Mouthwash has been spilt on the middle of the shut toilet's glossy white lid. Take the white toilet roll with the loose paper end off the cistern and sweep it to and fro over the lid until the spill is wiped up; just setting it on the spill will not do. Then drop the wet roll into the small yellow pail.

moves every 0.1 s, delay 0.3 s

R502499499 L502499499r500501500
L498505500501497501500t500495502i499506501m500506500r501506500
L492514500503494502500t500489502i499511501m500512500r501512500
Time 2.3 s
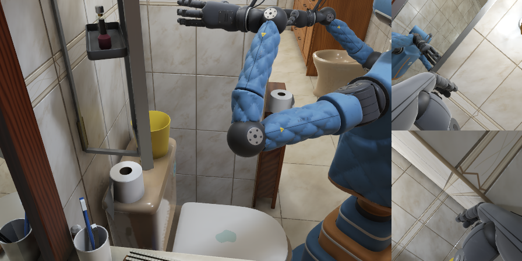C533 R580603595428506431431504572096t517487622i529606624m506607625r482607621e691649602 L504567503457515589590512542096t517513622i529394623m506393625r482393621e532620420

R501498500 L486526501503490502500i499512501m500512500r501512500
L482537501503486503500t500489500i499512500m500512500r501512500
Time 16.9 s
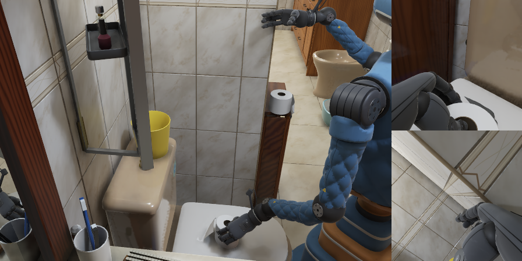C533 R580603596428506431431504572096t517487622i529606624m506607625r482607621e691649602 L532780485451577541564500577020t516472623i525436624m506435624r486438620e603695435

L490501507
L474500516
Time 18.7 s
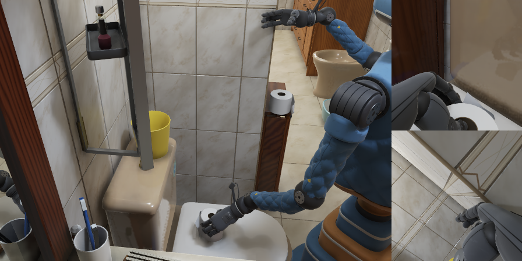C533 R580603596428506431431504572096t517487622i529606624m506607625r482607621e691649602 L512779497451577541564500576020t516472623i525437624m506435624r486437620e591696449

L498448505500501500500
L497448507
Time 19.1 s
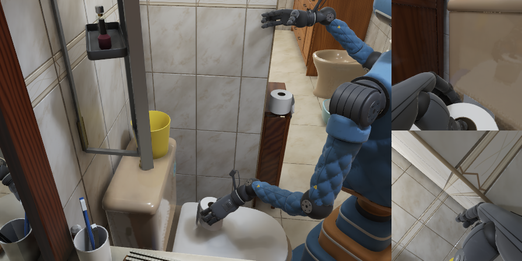C533 R580603595428506431431504572096t517487622i529606624m506607625r482607621e691649602 L512759499451577541565500576020t516472623i525437624m506435624r486437620e593695439

L496448507e490497495
L496449508500501500500e490498500
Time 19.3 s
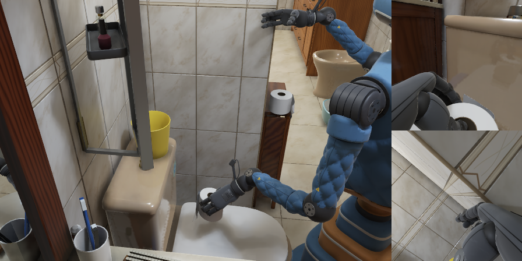C533 R580603596428506431431504572096t517487622i529606624m506607625r482607621e691649602 L511747500451577542565500576020t516472623i525437624m506435624r486437620e594695436

L495448509500502500500e488499504
L495448509e486499507
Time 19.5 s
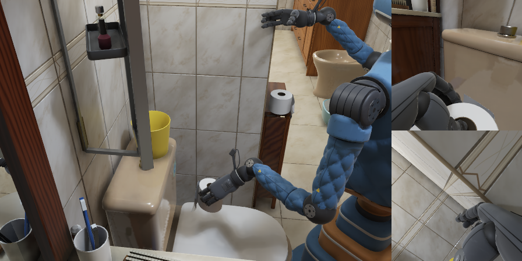C533 R580603595428506431431504572096t517487622i529606624m506607625r482607621e691649602 L510736502452576543566500575020t515472623i525437624m506435624r486437620e592694435

L495448509500502500500e484498510
L494448509e481497514
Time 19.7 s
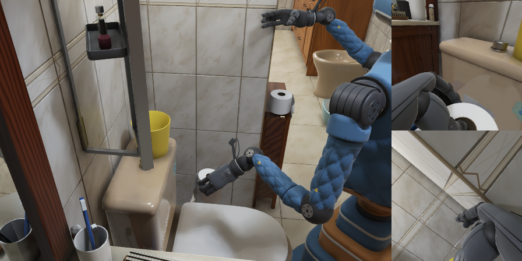C533 R580603596428506431431504572096t517487622i529606624m506607625r482607621e691649602 L509725504452577543567500574020t515472623i525437624m506435624r486437620e590694435

L493448509500502500500e479497517
L492449509e477495519
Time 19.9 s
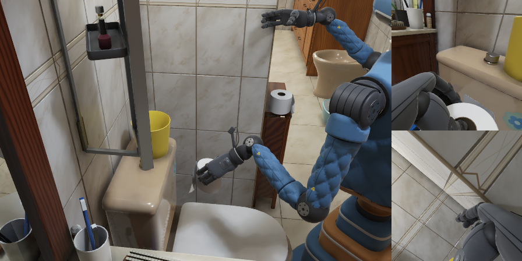C533 R580603596428506431431504572096t517487622i529606624m506607625r482607621e691649602 L508713506453577544568500573020t515472623i525437624m506435624r486437620e586694437

L490449509500502500500t506468488m500509496r500503500e474493522
L488449509e472491524
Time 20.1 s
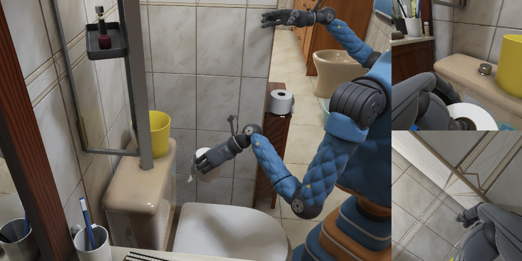C533 R580603595428506431431504572096t517487622i529606624m506607625r482607621e691649602 L506702508454577544569500572020t515472623i525437624m506435624r486437620e582693440

L487450509501502500500e470488526
L485450510r500505499e469484526
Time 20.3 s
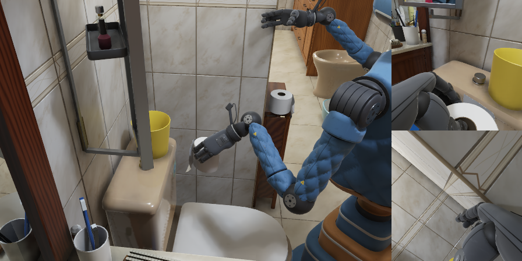C533 R580603596428506431431504572096t517487622i529606624m506607625r482607621e691649602 L504691510454577545570500571020t516472623i525436624m506435624r486437620e576691445

L481452510500502501500e468481527
L478453510500502500500e468478527
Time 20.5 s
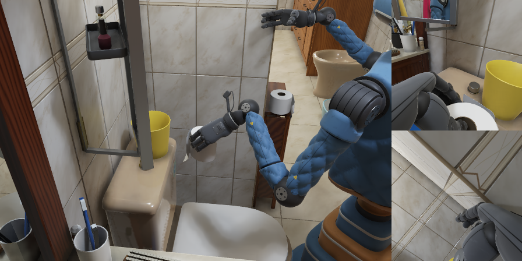C533 R580603596428506431431504572096t517487622i529606624m506607625r482607621e691649602 L502683512455577545571500571020t516472623i525436624m506435624r486437621e573690448

L474456510500502500500
L470458511501502501500
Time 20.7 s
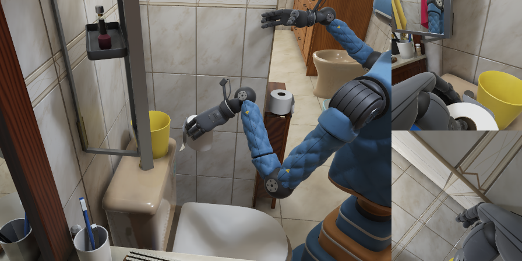C533 R580603595428506431431504572096t517487622i529606624m506607625r482607621e691649602 L497669515455576546572500569020t516472623i525436624m506435624r486438621e562684456

L465464511501502500500
L461469511
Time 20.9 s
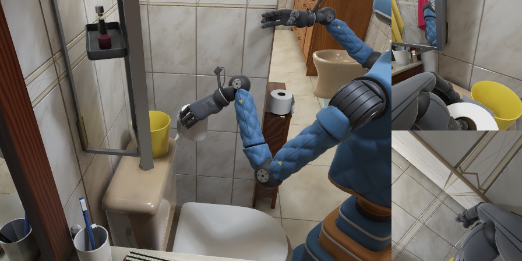C533 R580603596428506431431504572096t517487622i529606624m506607625r482607621e691649602 L491660518456577547573500568020t516472623i525436624m506435624r486438621e555679462

L457476510500501501500
L455483510
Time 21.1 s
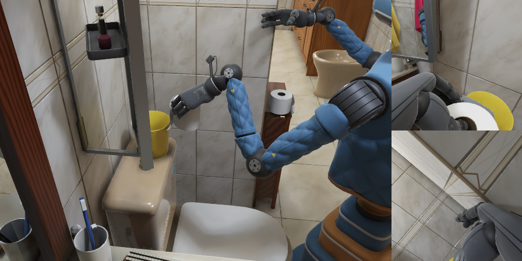C533 R580603595428506431431504572096t517487622i529606624m506607625r482607621e691649602 L483652520457577548574500567020t516472623i525436624m506435624r486438621e550673467

L454491510e484473511
L456498509
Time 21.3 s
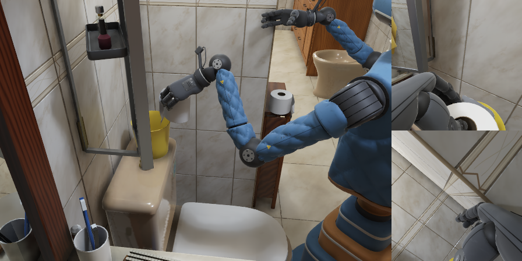C533 R580603596428506431431504572096t517487622i529606624m506607625r482607621e691649602 L473647523457577548575500567020t516472623i525436624m506435624r486438621e545666471

L466502506
L477504503
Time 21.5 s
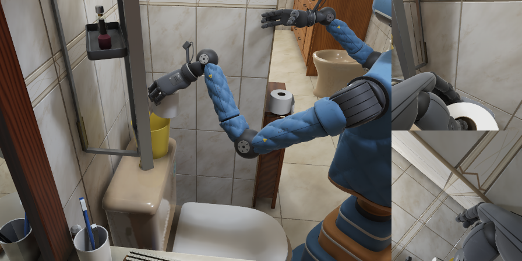C533 R580603596428506431431504572096t517487622i529606624m506607625r482607621e691649602 L462645525458577548575500566020t516472623i525436624m506435624r486438621e541660474

L489503501
hold
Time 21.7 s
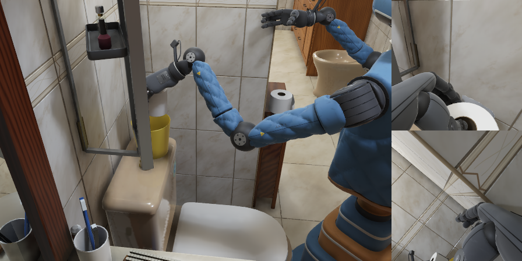C533 R580603595428506431431504572096t517487622i529606624m506607625r482607621e691649602 L455645526458577548575500566020t516472623i525436624m506435624r486438621e540657475

hold
hold
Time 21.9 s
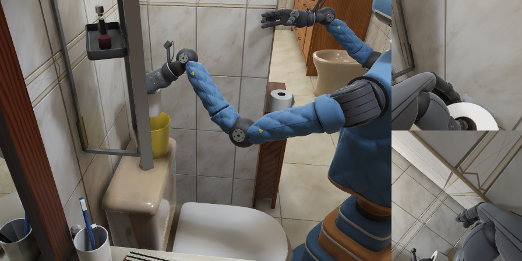C533 R580603595428506431431504572096t517487622i529606624m506607625r482607621e691649602 L451646527457577548575500566020t516472623i525436624m506435624r486438621e539654476

hold
Lt506469487r500505498
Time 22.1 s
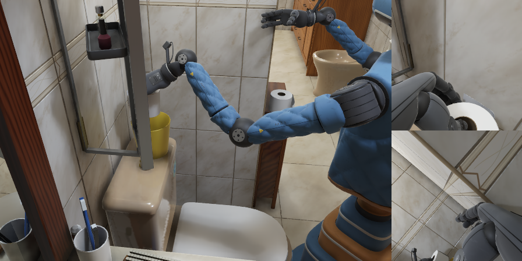C533 R580603595428506431431504572096t517487622i529606624m506607625r482607621e691649602 L451646527457576548575500566020t516472623i525436624m506435624r486438621e539655476

hold
L502498500
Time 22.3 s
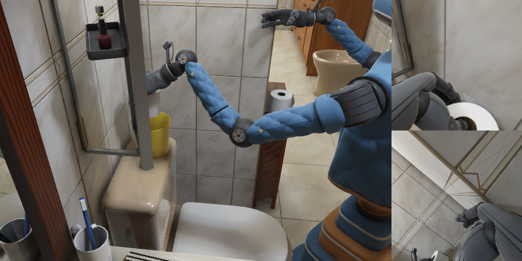C533 R580603595428506431431504572096t517487622i529606624m506607625r482607621e691649602 L451647527457576548575500566020t516472623i525436624m506435624r486438621e539655476

hold
hold
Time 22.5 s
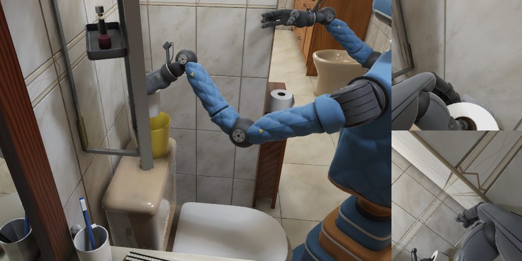C533 R580603595428506431431504572096t517487622i529606624m506607625r482607621e691649602 L451647527457576548575500567020t517472623i525436624m506435624r486438621e539655476

L502498499
hold
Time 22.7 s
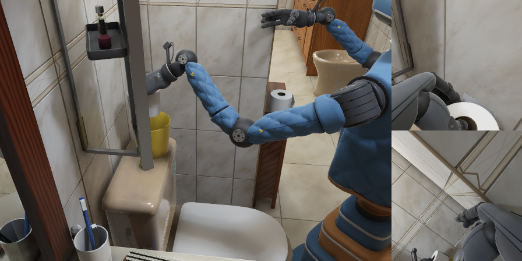C533 R580603595428506431431504572096t517487622i529606624m506607625r482607621e691649602 L451647527457576548575500567020t517472623i525436624m506435624r486438621e539655476

L503503499
L504511500
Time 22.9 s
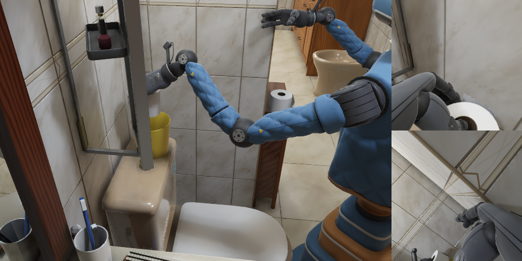C533 R580603595428506431431504572096t517487622i529606624m506607625r482607621e691649602 L451647527457576548575500566020t517472623i525436624m506435624r486438621e539655476

L504519501
L503525500
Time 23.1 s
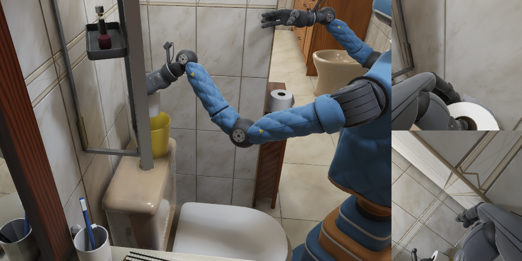C533 R580603595428506431431504572096t517487622i529606624m506607625r482607621e691649602 L451647527457576548575500566020t517472623i525436624m506435624r486438621e539655476

L502528499
L502528499
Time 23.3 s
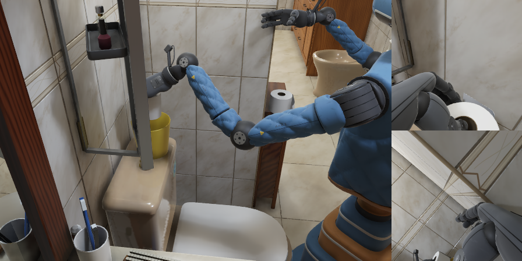C533 R580603595428506431431504572096t517487622i529606624m506607625r482607621e691649602 L452652527457576548575500566020t517472623i525436624m506435624r486438621e541658475

L502526500
L502523500
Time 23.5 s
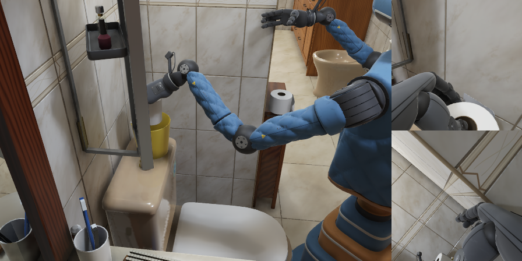C533 R580603595428506431431504572096t517487622i529606624m506607625r482607621e691649602 L452659527457576548575500566020t517472623i525436624m506435624r486438621e542661474

L501515499
L501505499
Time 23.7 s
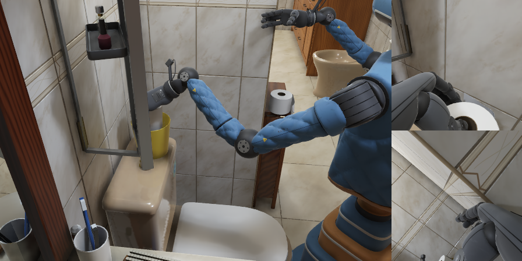C533 R580603595428506431431504572096t517487622i529606624m506607625r482607621e691649602 L452665528457576548575500566020t517472623i525436624m506435624r486438621e544664473

hold
hold
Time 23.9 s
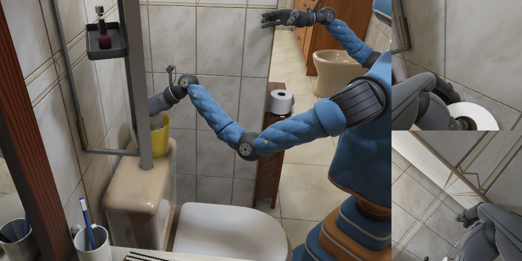C533 R580603595428506431431504572096t517487622i529606624m506607625r482607621e691649602 L452669528457576548575500566020t517472623i525436624m506435624r486438621e545666472

hold
Lt504477492i499512496m500507497r500503499
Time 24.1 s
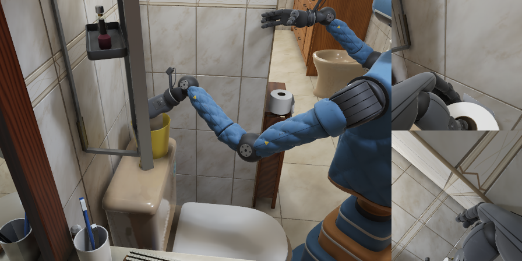C533 R580603595428506431431504572096t517487622i529606624m506607625r482607621e691649602 L452670527457576548575500566020t517472623i525436624m506435624r486438621e545666472

Lt501492498i500504499m500503499r500501500
L502497499t500501500i500499500m500499500r500499500
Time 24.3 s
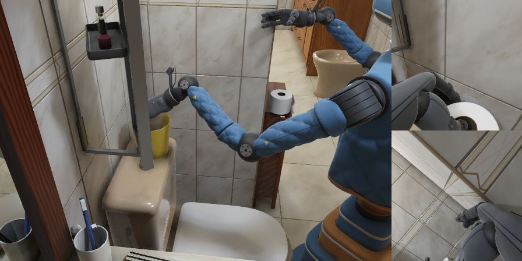C533 R580603595428506431431504572096t517487622i529606624m506607625r482607621e691649602 L452670528457576548575500566020t517472623i525436624m506435624r486438621e545666472

L502496499t500501500i500499500m500499500r500499500
Lt500501500i500498500m500498500r500498500
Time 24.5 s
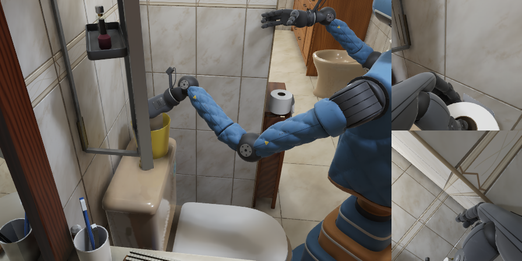C533 R580603595428506431431504572096t517487622i529606624m506607625r482607621e691649602 L452670528457576548575500566021t517473623i525435624m506435624r486438621e545666472

L502495499t501500500i500498500m500498500r500498500
L506488495t501504499i501494500m500495499r499494500e496497496
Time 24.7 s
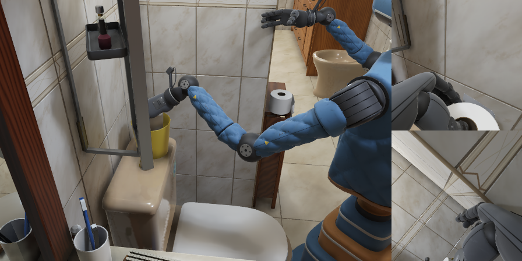C533 R580603595428506431431504572096t517487622i529606624m506607625r482607621e691649602 L452669528457576548575500566025t516475623i525434624m506433624r486437621e545666472

L511480490t501510500i501489501m500488500r499487499
L521475483t500516500i501484501m500484500r498482500
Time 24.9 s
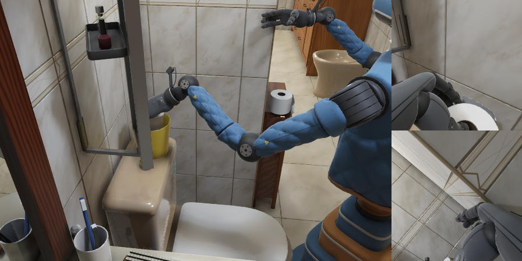C533 R580603595428506431431504572096t517487622i529606624m506607625r482607621e691649602 L452669527457576548575500566028t516477623i525433624m506432624r486435621e545666472

L531473479t500517500i502482500m500483500r498480500
L538476477t500516500i502482500m500484500r498483500
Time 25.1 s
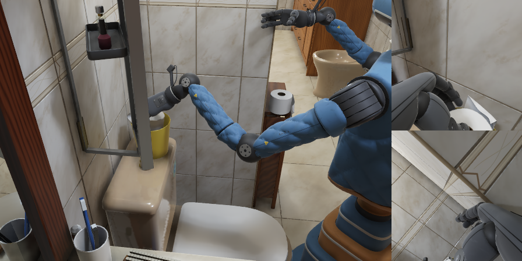C533 R580603595428506431431504572096t517487622i529606624m506607625r482607621e691649602 L454665525457576548575500567036t517480623i526428624m506427624r485429621e544666470

L543482476i501489499r499489500
L544488476i500495500
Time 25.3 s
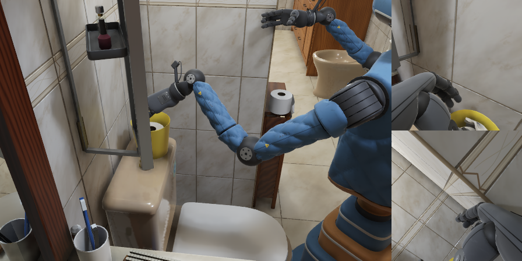C533 R580603595428506431431504572096t517487622i529606624m506607625r482607621e691649602 L461659521457576548575500566059t517491623i527416625m506415624r484416621e545668467

L542494478r500498500e509513483
L535498483e508510485
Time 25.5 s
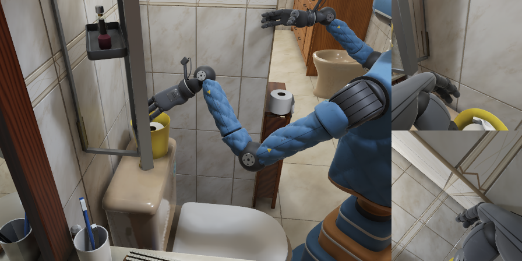C533 R580603595428506431431504572096t517487622i529606624m506607625r482607621e691649602 L468656517456576548575500567074t517498623i528407625m506408624r483409621e546669465

L525499488
L513499494
